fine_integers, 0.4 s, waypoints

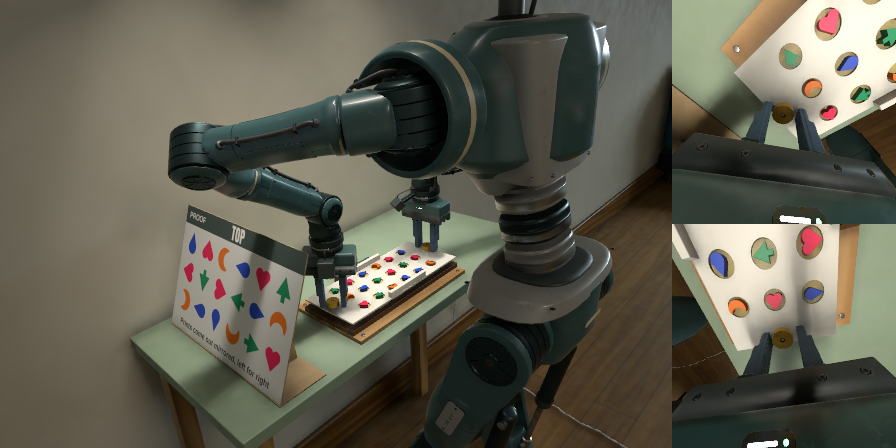R 316 -161 58, 1 -1 -100, 100 1 1, 35. L 319 162 57, 0 0 -100, -79 -61 0, 34. Base. Camera -374 764 628, 68 -62 -40, -70 -71 -9
31613,-16103,5801,21991,22306,29,3451,31886,16195,5743,-28199,13841,18,3444,0,0,0

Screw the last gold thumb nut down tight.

31509,-16065,5716,21128,23098,172,3519,31996,16170,5762,-28627,12943,29,3511,6,4,1
